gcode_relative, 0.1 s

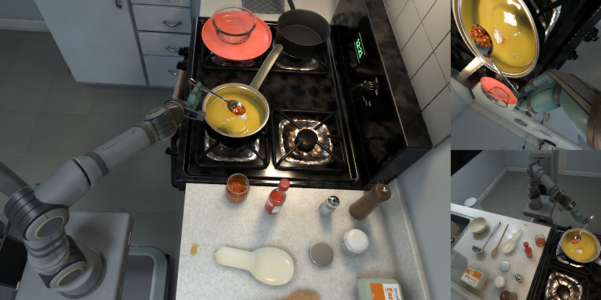R 387 466 1109, 35 92 15, -2 17 -99, 0, tips 13 34 104, 20 46 106, 6 45 105. Camera 439 -152 1833, 4 49 -87, 100 2 5

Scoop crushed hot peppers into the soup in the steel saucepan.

G91 G1 X2.1 Y2.1 Z4.1 A2.8 B2.9 C-0.3 S0.0
